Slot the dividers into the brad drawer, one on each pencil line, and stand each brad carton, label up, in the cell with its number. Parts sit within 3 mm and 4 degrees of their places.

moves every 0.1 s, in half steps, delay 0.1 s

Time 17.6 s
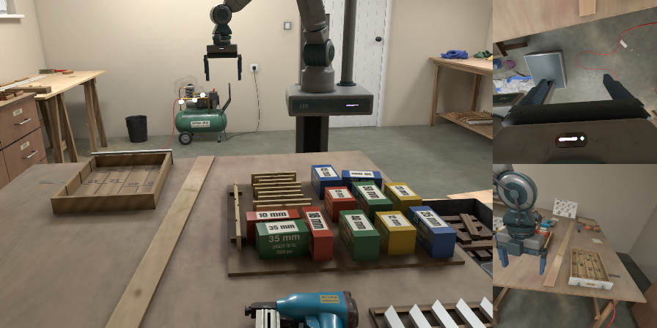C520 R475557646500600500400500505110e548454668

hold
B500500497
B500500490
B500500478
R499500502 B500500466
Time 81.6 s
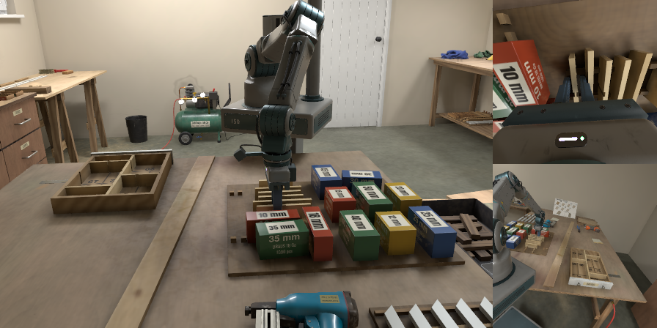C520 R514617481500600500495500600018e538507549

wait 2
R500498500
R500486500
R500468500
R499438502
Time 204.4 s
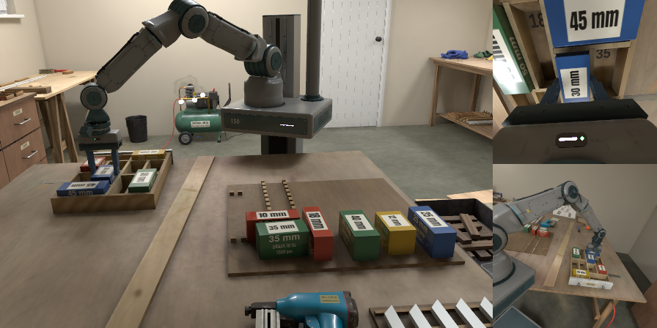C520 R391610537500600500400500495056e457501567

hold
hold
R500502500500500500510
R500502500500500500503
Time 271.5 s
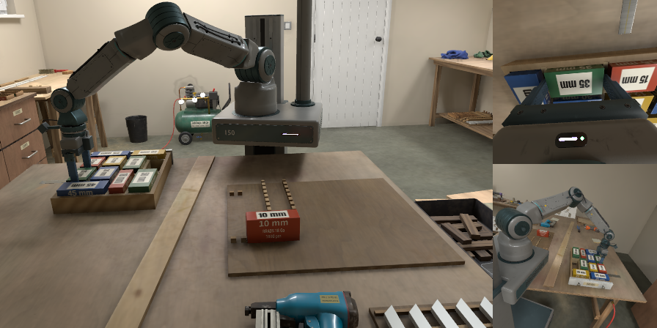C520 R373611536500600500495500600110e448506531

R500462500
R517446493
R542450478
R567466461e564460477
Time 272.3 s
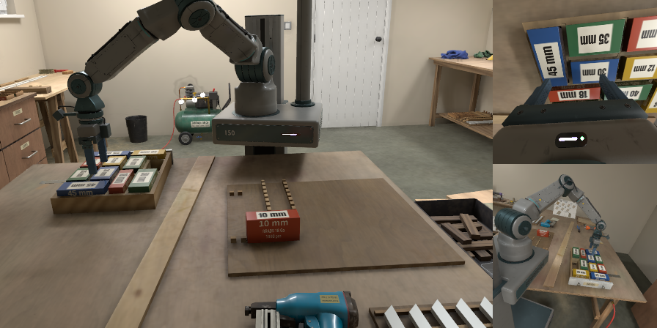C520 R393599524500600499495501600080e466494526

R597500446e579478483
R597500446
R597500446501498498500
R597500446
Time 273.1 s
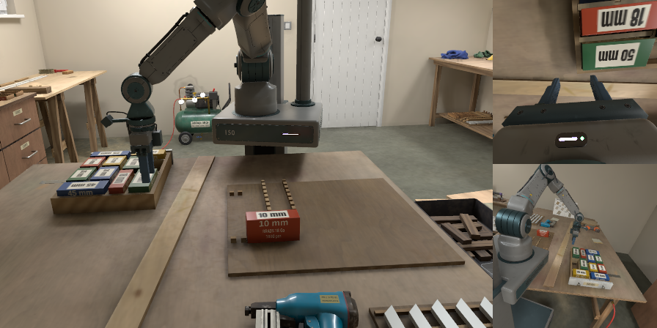C520 R434599502501600500494500600059e498486521

R597500446e577500501
R597500446
R597500446
R597500445500498500500
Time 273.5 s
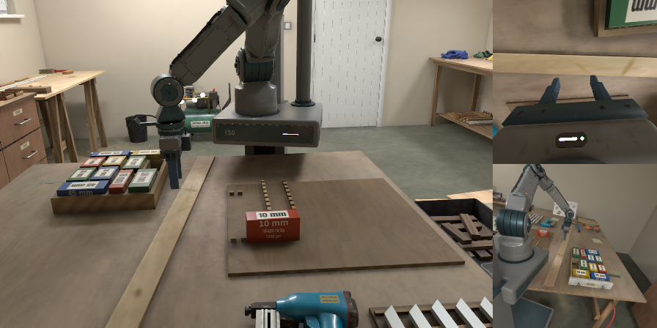C520 R454599490501600500494500600059e514486521

R597500445
R597502446e567516508
R595502446500500500500
R595500446
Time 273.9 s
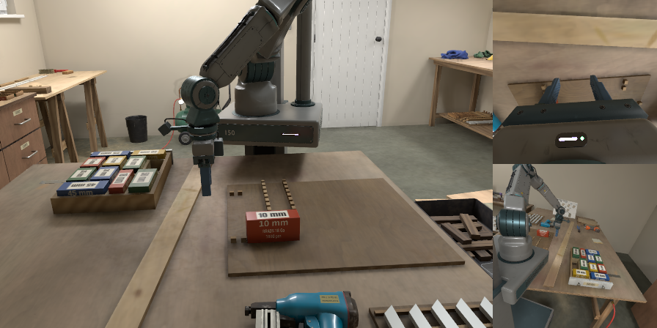C520 R475600479500600500494500600059e528488523

R597500446
R597500446
R597500446e550526506
R589500449e547528505
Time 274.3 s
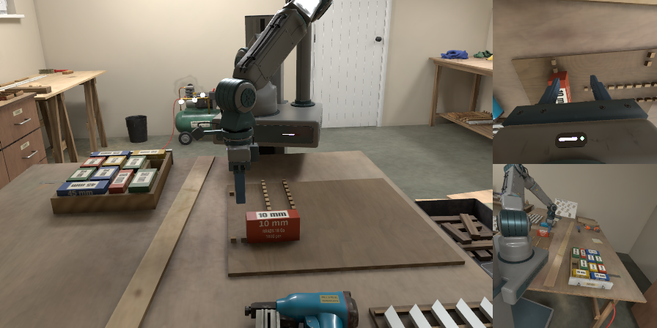C520 R495599467500600500494500600059e539491525

R575502458
R553500468
R533500482
R515500492
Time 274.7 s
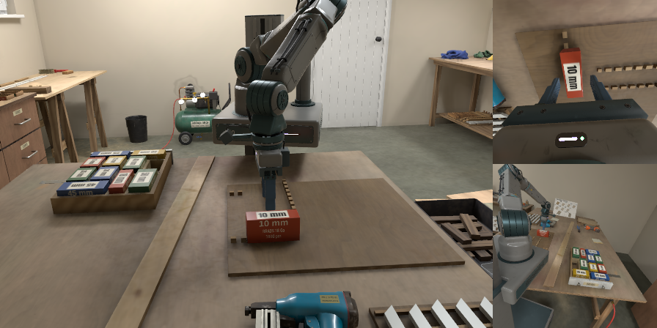C520 R509599459500600500494500600059e547497526

hold
hold
hold
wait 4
R500514500
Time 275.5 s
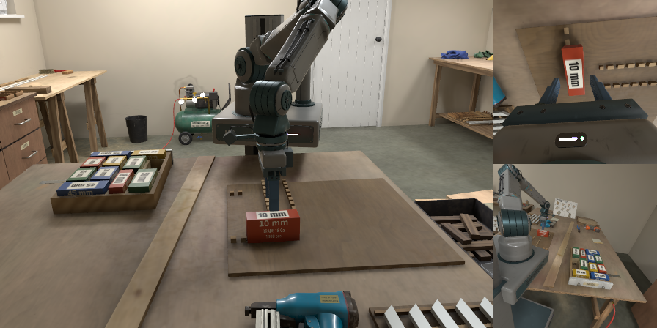C520 R511600459501600500494500600059e547497526

R501530498
R500542500
R500542500
R499532502
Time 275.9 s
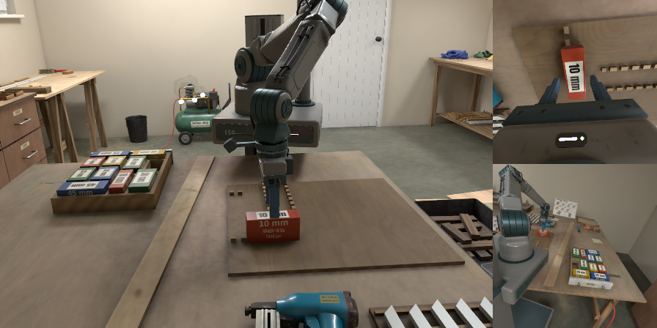C520 R511605459501600500493500600059e547500524

R500520500
R500508500
hold
hold
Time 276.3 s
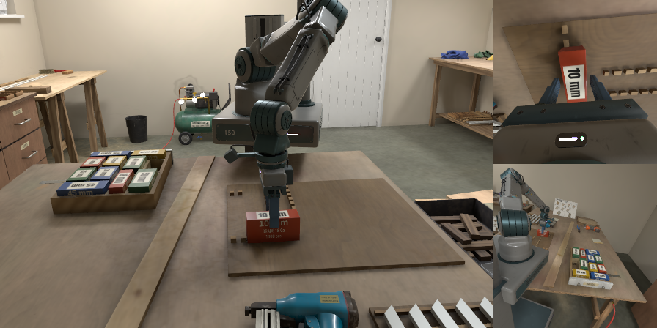C520 R511610459501600500494500600059e547502523

R500500500500500500460
R500500500500500500460
R500500500500500500460
R500500500500500500490
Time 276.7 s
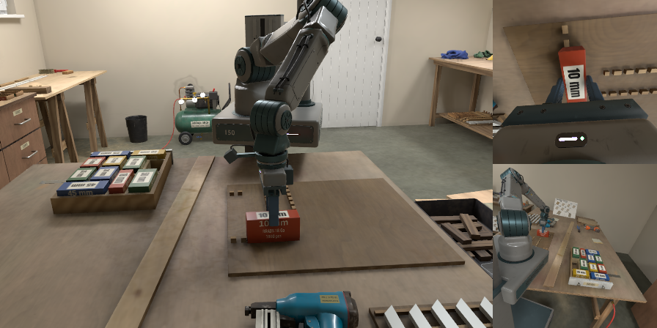C520 R511610459501600500493500600041e547502523

R500492500500500500490
R500480500500500500490
R500454500e507478514
R499424502e507462523
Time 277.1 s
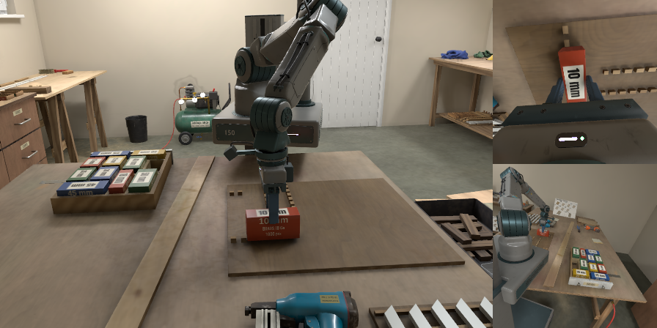C520 R511607459501600500493500600041e547501523

R486412515500494500500
R464420538500482500500
R444444562500472500500
R432468576500466500500
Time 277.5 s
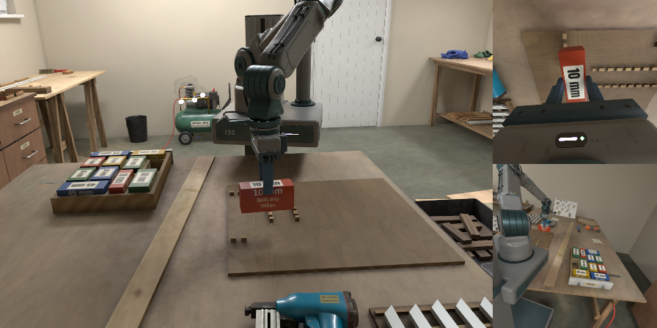C520 R506591464501600499485501599041e546491529

R427486583502464501500
R424494584502462501500e459454520
R424498584502462501500
R426498584500462500500
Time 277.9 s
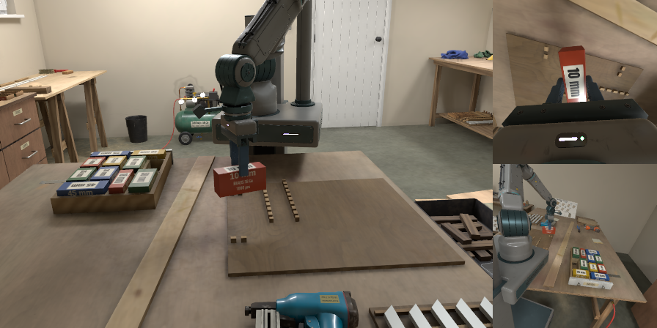C520 R491588481500600500459500591041e538478535

R426498584500464500500
R424498585500464500500
R424500584502462501500
R424500584502462501500e439472517
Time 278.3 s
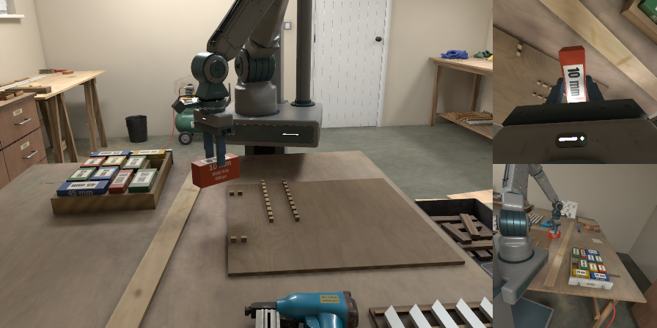C520 R475588499500600499437501577041e525469539

R424498584500462500500e438474519
R426498584500462500500e433474523
R426498584500462500500
R424500584502462501500
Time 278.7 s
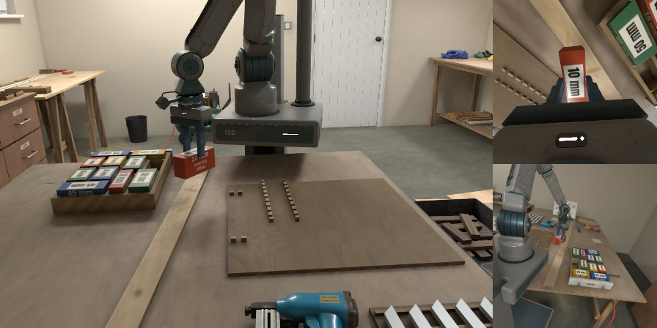C520 R459588516500600500418500557041e511463543

R425498582502462501500
R425498582500464500500
R424500584500464500500
R424500585500462500500
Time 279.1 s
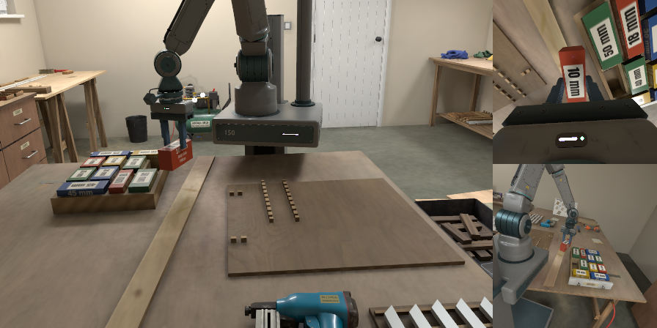C520 R444588534500600500406500533041e496459549

R424502584499462502500e434498526
R427506583499462502500e434504526
R433516574502466501500
R445526560502472501500
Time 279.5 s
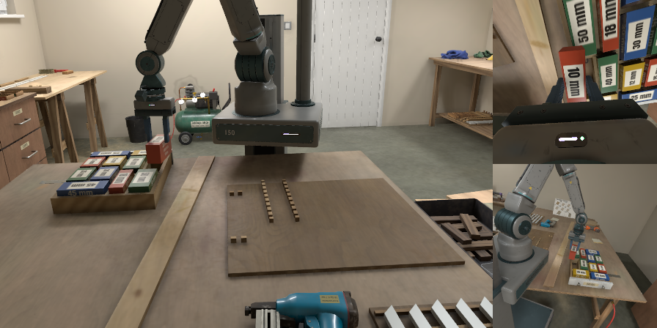C520 R428589551500600500400500506041e481458555

R463528540500482500500
R484522519
R497512505
R500504500
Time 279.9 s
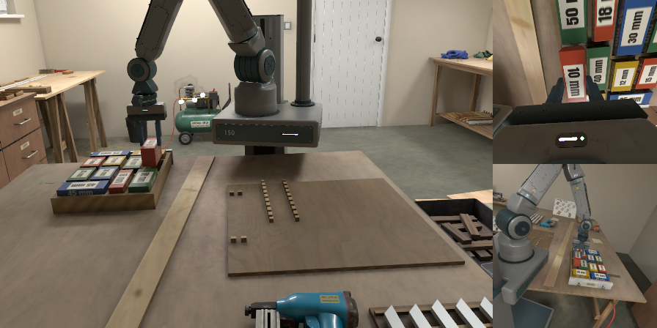C520 R421594559500600500400500495041e470462557

hold
hold
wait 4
R501498507
R502500514
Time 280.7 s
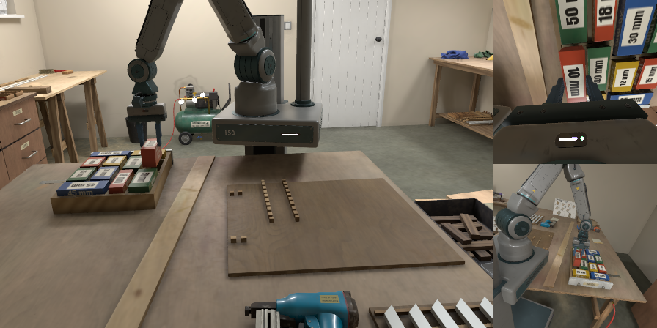C520 R421595559500600500400500496041e469462557

R502508514
R502518505
R500528500
R500534500
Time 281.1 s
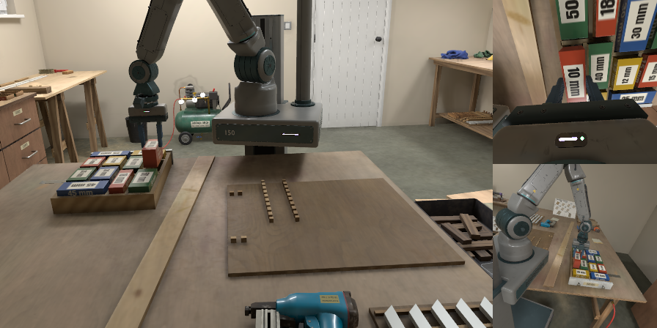C520 R422596561500600500400500496041e467462558

R502540501
R503546499
R503540499
R500530500
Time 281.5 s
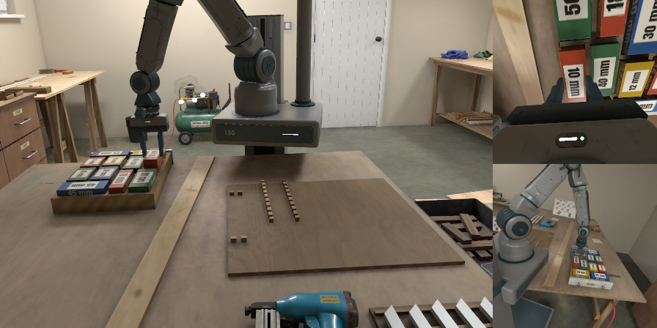C520 R422605561500600500400500495041e460467557

R500516500
R500508500
R500502500
hold
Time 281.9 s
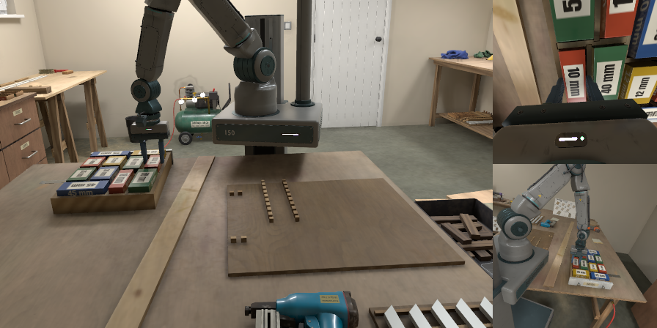C520 R422610561500600500400500496041e456470557

hold
R500500500500500500510
R500500500500500500504
hold
hold
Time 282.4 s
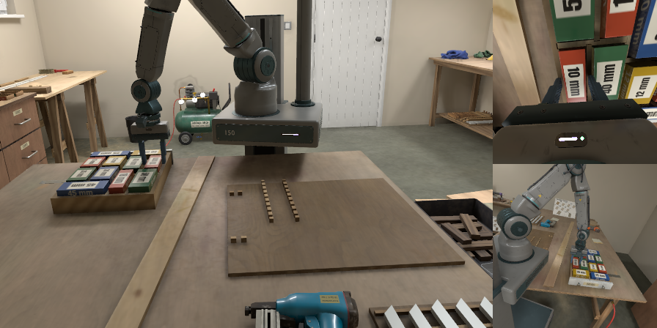C520 R422610561500600500400500496045e456470557

R500486500
R500460500
R500438500e555464500
R502428501e563462503
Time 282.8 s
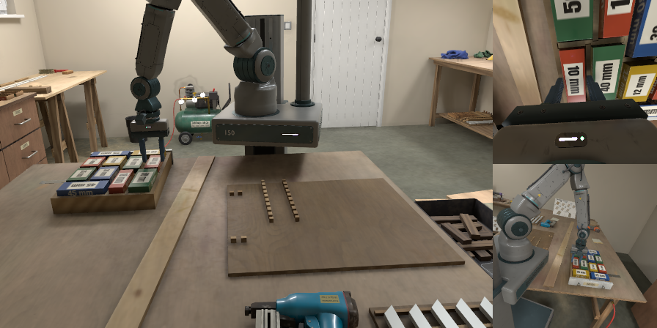C520 R422606561500600500400500496045e459467557

R500424500e565460513
R500418500e565460522
R500422500500500500540e559464526
R500436500500500500540
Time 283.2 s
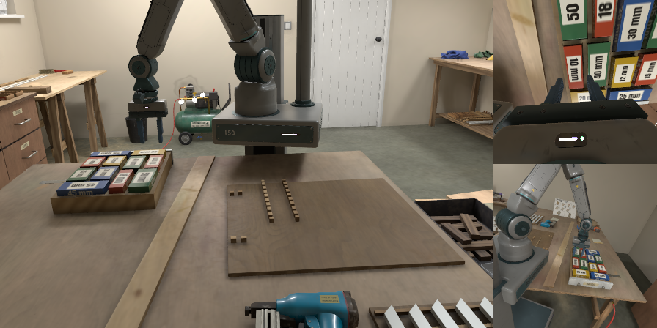C520 R422590561499600500400499496045e472459560

R499456502500500500540
R498474499500500500525
R500488500
hold
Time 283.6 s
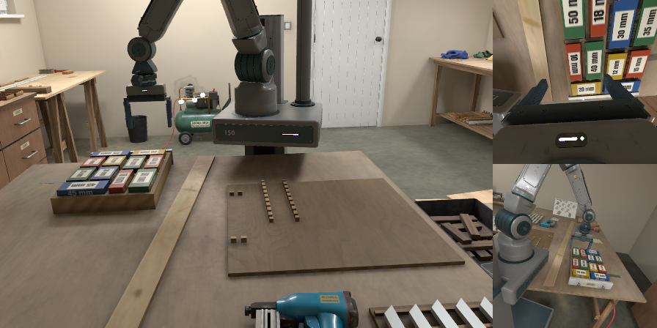C520 R422580561499600499400499496110e480454565

R500500500
hold
hold
R488506501500500500460
R474514503500500500460
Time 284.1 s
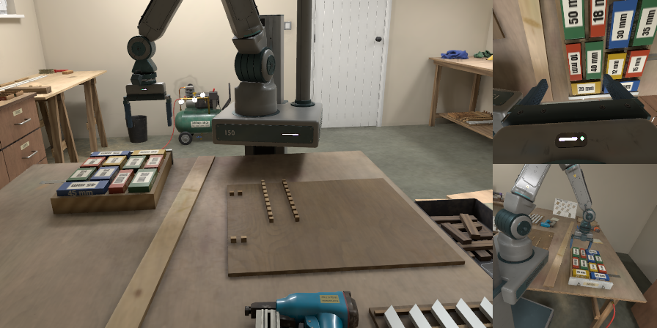C520 R422579561499600499400499495110e480454565

R451526505501500498460
R432536507501500498478
R416544509
R411548510
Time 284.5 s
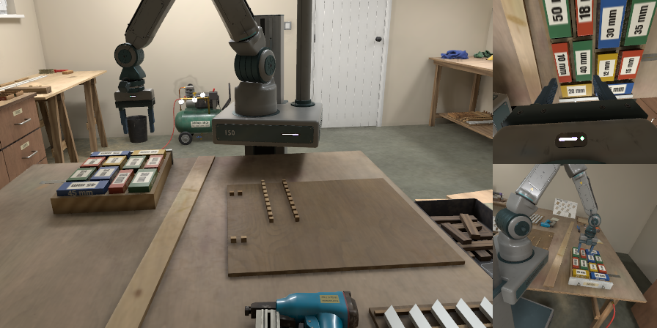C520 R411585562500600500400500495070e471459560

R408550511e420560477
R413550511
R437552507
R462550506
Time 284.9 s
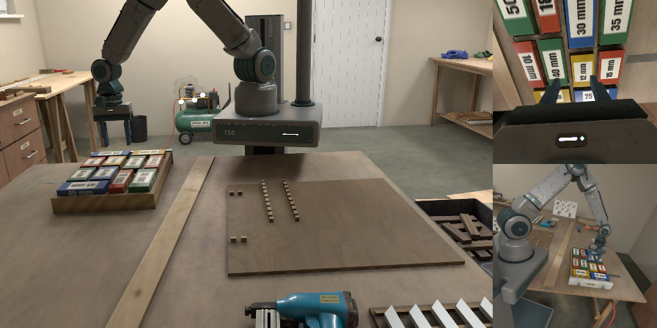C520 R392596564501600500400501495058e454472556

R486538502
R496522500
R501508498
R500502500
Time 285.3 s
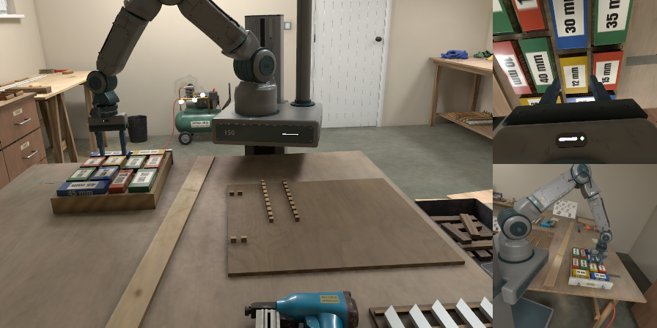C520 R389603564500600500400500495058e447478555

hold
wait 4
R499510502
R501522503
R499526502
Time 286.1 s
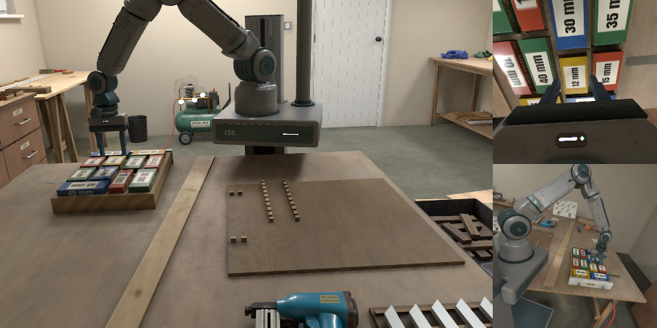C520 R389604565500600500400500495058e446479555

R500522500
R501518498
R503518499
R502514501
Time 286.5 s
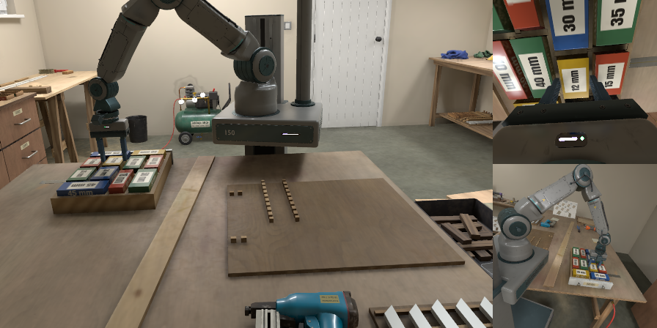C520 R389608565500600500400500495058e444481555

R502506501
hold
R503500499
hold
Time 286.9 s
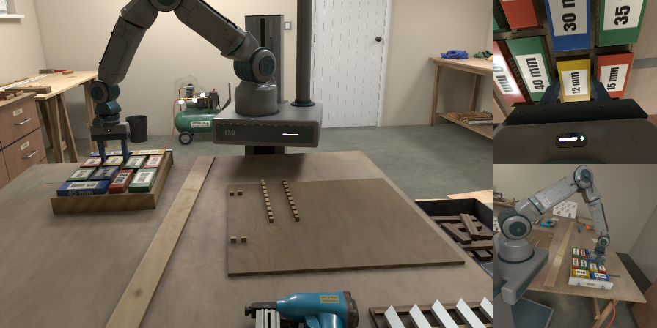C520 R389610565500600500400500495058e443482555

hold
hold
R502486501
R500472500
R500452500
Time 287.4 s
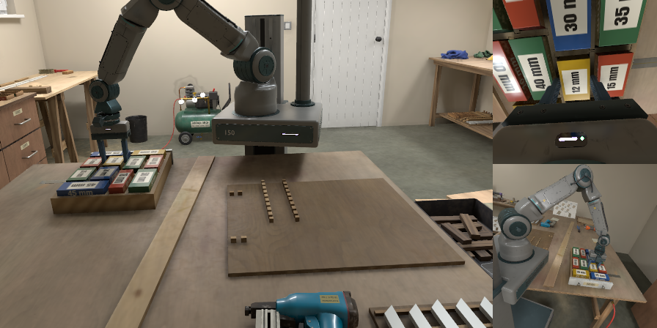C520 R389608565500600500400500495058e443482555

R500436500e535468497
R500416500
R500404500502500501540
R499408502502500501540
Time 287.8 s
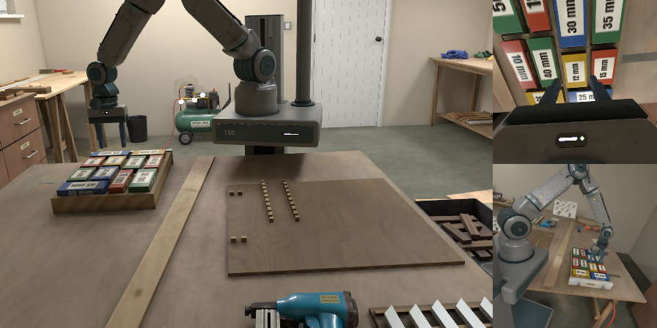C520 R390594565500600500400500495058e450475556

R500424500501500498540
R500452500501500498513
R498474499
R500490500
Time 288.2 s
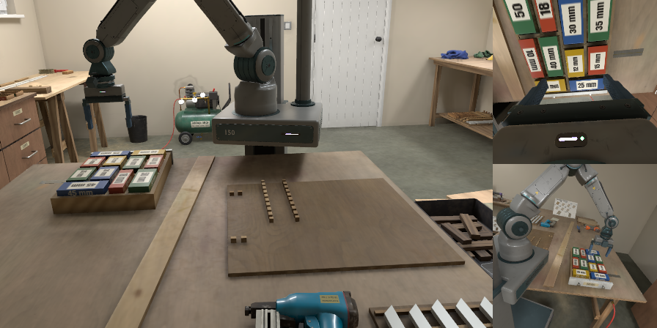C520 R390580565500600501400500495110e458467559

hold
hold
hold
hold
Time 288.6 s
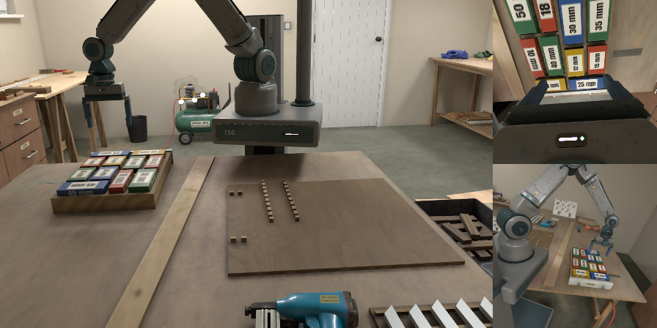C520 R390579565500600501400500495110e459466559

hold
hold
hold
hold
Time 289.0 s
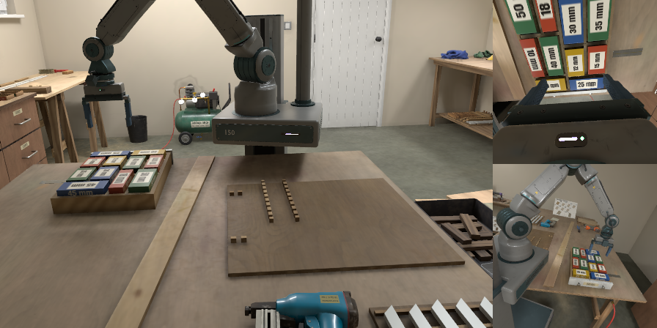C520 R390579565500600501400500495110e459466559

done
